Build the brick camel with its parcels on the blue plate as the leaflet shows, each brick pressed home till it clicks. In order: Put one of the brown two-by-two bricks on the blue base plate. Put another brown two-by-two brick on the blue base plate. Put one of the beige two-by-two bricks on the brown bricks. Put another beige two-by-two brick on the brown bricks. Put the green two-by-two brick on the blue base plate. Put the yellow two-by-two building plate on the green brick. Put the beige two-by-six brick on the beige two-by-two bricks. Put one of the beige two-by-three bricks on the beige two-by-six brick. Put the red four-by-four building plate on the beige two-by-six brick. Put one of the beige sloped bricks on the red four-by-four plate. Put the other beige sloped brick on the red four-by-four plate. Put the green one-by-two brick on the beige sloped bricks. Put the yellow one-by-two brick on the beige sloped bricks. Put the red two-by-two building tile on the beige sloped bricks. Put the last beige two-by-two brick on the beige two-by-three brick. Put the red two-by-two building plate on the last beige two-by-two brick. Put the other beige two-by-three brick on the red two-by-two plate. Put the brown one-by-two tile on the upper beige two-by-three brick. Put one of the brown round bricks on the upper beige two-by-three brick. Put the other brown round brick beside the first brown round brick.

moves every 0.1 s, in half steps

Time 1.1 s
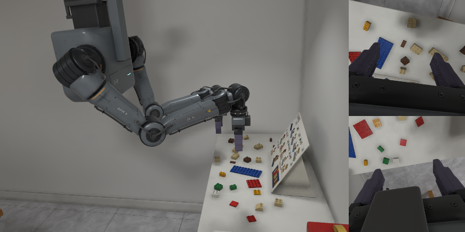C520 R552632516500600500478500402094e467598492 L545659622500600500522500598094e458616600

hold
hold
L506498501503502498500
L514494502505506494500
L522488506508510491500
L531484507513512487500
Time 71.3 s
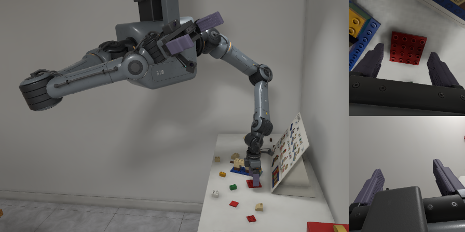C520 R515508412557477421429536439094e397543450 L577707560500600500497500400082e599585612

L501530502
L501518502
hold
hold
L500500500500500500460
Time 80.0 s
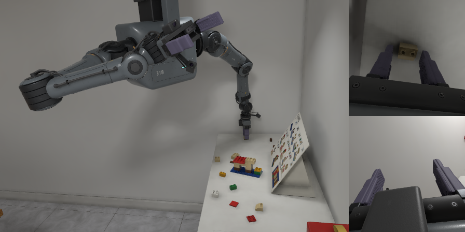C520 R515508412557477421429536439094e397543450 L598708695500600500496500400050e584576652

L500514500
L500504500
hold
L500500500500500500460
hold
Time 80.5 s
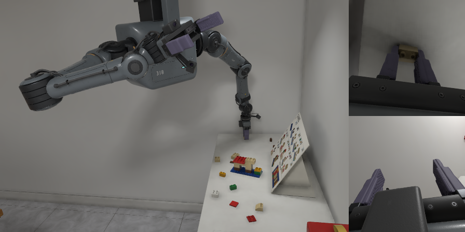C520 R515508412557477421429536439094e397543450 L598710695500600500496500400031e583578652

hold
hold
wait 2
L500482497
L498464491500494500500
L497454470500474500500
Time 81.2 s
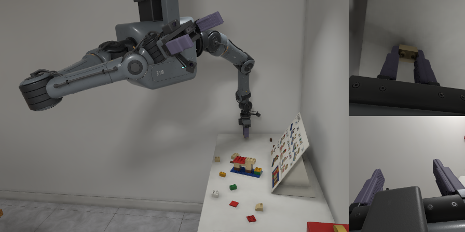C520 R515508412557477421429536439094e397543450 L598704693500600501500501400030e587573652

L486458443500452500500
L479468425500442500500
L477476419498440501500
L478480416498440501500
L479482415498438501500
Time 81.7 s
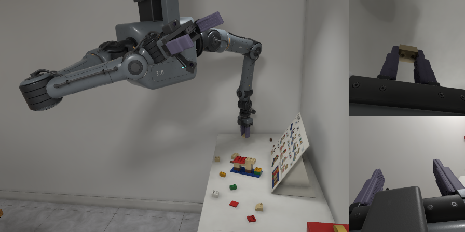C520 R515508412557477421429536439094e397543450 L592696672500600500553500415030e597555652

L478484413498438501500
L479484415500440500500
L478484416500440500500
L479484415498438501500
L479484415498438501500
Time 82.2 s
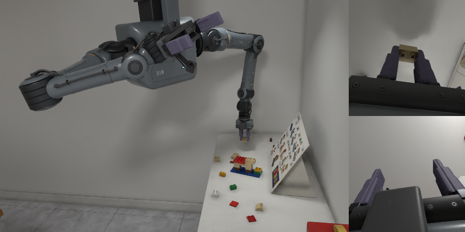C520 R515508412557477421429536439094e397543450 L586692648500600500592500460030e600548651

L479484415501438502500
L479484415501438502500
L478484416500438500500
L478486416500438500500
L478486416500438500500
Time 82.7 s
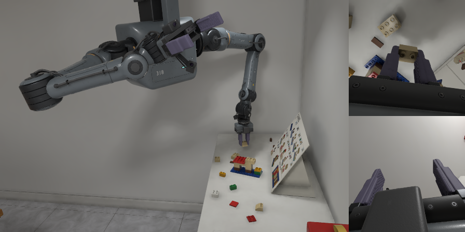C520 R515508412557477421429536439094e397543450 L580687625500600500598500518030e601547649

L479484415500438500500
L479484415498438501500
L479484415498438501500
L478486416500440500500e508532474
L479490418500442500500
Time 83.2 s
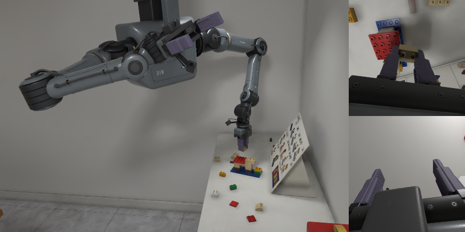C520 R515508412557477421429536439094e397543450 L574683601500600499572500570030e602554645

L482498425500446500500
L486512453501462502500
L493522478500478500500
L498516494500490500500
hold
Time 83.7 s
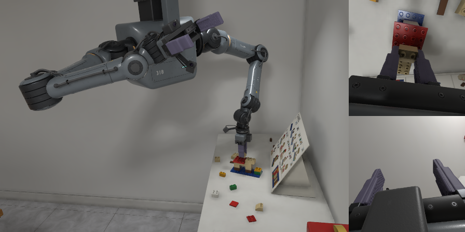C520 R515508412557477421429536439094e397543450 L571686592500600500552500585030e602563640

hold
hold
hold
L500514500
L500528500
L500524500500498500500
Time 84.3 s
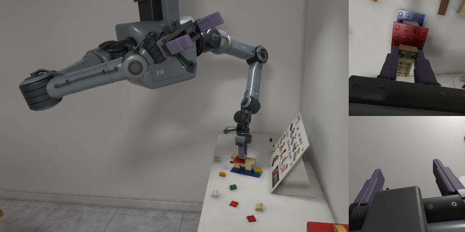C520 R515508412557477421429536439094e397543450 L571689592500600500552500585030e602565639

L502512499
L503508500
L500508500
L500510500
L500512500
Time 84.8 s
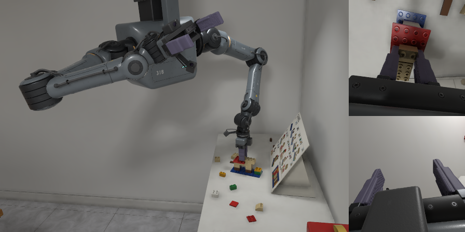C520 R515508412557477421429536439094e397543450 L571691592499600500551500586030e601566638

L500512500
hold
hold
L500504500500500500510
L500500500500500500513
hold
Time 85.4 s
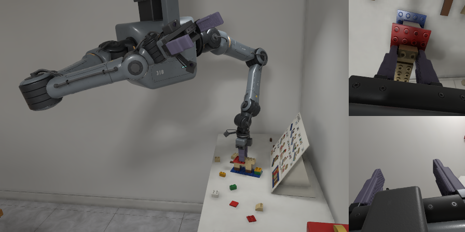C520 R515509412557477421429536439094e397543450 L571692592499600500551500586042e601567638

hold
hold
L500496500
L500480497
L501464489499500498507
L502454460500498500500
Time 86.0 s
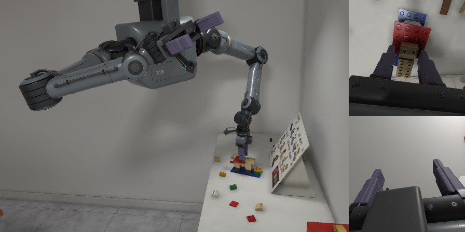C520 R515508412557477421429536439094e397543450 L571688591500600499551501586043e602564639

L502454430500494500500
L502468405500492500500
L500486396500492500500
L501506390502492499500e502562418
L501518390502492499500e497562408
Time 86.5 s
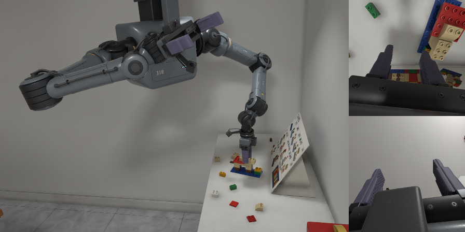C520 R515509412557477421429536439094e397543450 L572682566500600500545500589050e603575625

L502526392500492500500
L500532399501492502500
L500534396500492500500
L502534395500492500500
L501534398500492500500
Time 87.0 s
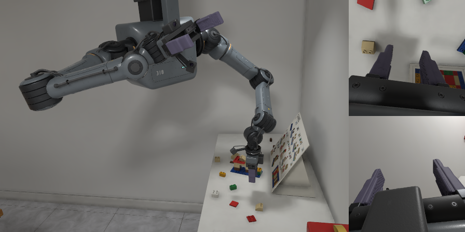C520 R515508412556477421429536439094e397543450 L572690537500600500538500592050e597589600

L501534398499492498500
L499536404499492498500e464520409
L501538416500492500500e465514416
L504538446e470512442
L501534479e478508472
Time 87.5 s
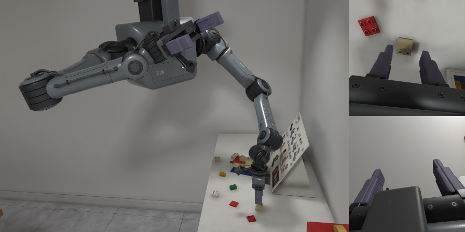C520 R515508412556477421429536439094e397543450 L571701513499600500532500595050e587595577

L500520497
L500506500499498498500
hold
hold
L500514500
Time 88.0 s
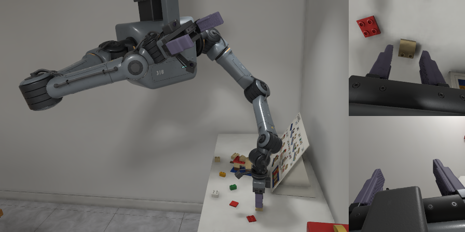C520 R515508412557477421429536439094e397543450 L572703513500600500531500595050e586595576

L500528500500498500491
L498530501
L501526502
hold
L500504500
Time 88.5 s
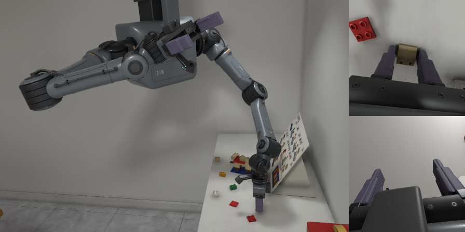C520 R515508412557477421429536439094e397543450 L572709513500600500530500595041e582597574

hold
L500500500500500500460
hold
hold
hold
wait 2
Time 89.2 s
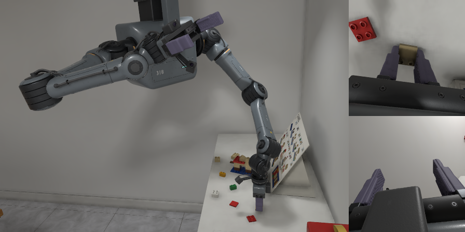C520 R515508412557477421429536439094e397543450 L572710513500600500530500595030e582597574

L498484501
L501466507
L499454531500502500500
L495452562500506500500
L492458585500508500500e545480577
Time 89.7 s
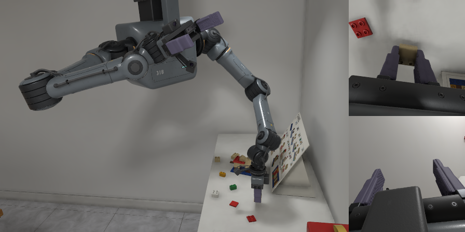C520 R515508412557477421429536439094e397543450 L571700520500600499532500595030e589595584

L491466593501508502500
L491472596501508502500
L491476599500508500500
L489476600500508500500
L491476599501508502500
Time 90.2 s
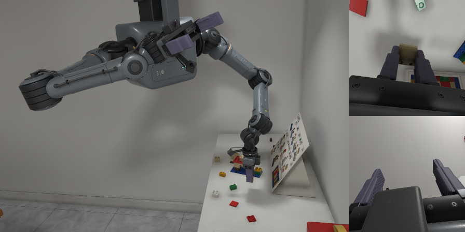C520 R515508412557477421429536439094e397543450 L569692546500600500539500592030e598588608

L491476596500508500500e519456574
L491476596500508500500e518450572
L491476599500506500500e514448573
L491476599500506500500
L491476599500508500500
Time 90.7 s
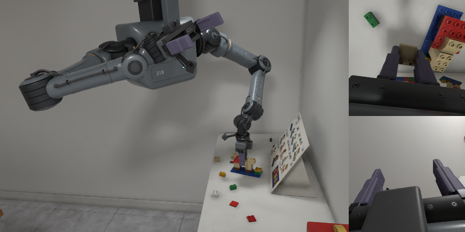C520 R515509412557477421429536439094e397543450 L567685573500600500546500589030e602574628

L489478597500508500500
L492484590500508500500
L493492579500506500500
L496508551500504500500
L496520521
